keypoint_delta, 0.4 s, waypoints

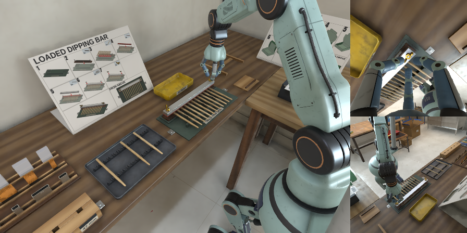R 178 556 885, 0 100 1, 85 0 -53, 23, tips 0 -20 147, 17 10 146, -16 9 147. Base. Camera 634, 1 68 73, 100 -2 0

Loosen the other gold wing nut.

R499518499504500498496500503t500499500i500499500m500500500 B500500500
